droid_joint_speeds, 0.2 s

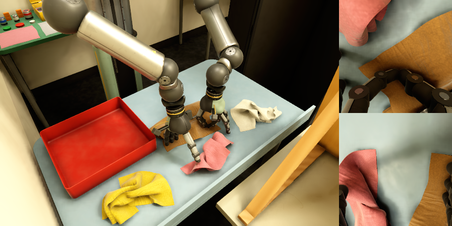R joints 66 17 -112 66 -43 -24 -42, 594 -110 39, 29 -1 -96, -96 0 -29, 126, tips 0 -75 145, 23 74 147, 0 74 146, -23 74 147. L joints 35 3 -37 48 -56 -60 129, 555 54 18, 2 -6 -100, -70 -71 3, 0, tips 0 11 145, 23 -78 145, 0 -1 146, -23 -77 145. Torso joints 916. Base. Camera 974 -440 714, -58 41 -70, 60 80 -2

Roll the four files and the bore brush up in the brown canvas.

[0.00, 0.00, 0.00, 0.00, 0.00, 0.00, 0.00, 0.00, 0.000, 0.000, 0.000, 0.000, 0.000, 0.000, 0.000, 0.000, 0.000, 0.000, 0.000, 0.000, -0.02, 0.01, -0.01, 0.04, 0.04, 0.04, -0.02, 1.00, 0.000, 0.000, 0.000, 0.000, 0.000, 0.000, 0.000, 0.000, 0.000, 0.000, 0.000, 0.000, 0.000, 0.000, 0.000, 0.00]
